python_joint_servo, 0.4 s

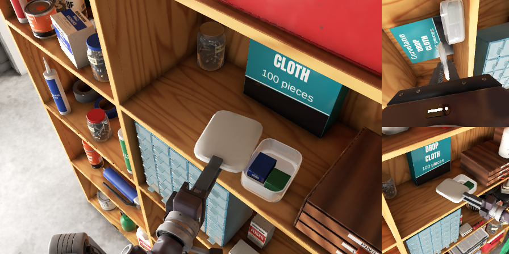R joints -47 -57 -50 109 -1 30 51, 412 -209 1372, 96 28 -6, -6 -1 -100, 17. Camera 60 -478 2027, 46 44 -77, 68 -73 -2
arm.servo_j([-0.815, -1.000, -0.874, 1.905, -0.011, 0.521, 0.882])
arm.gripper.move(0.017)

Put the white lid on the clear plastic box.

arm.servo_j([-0.910, -0.979, -1.031, 1.707, -0.082, 0.545, 0.852])
arm.gripper.move(0.000)
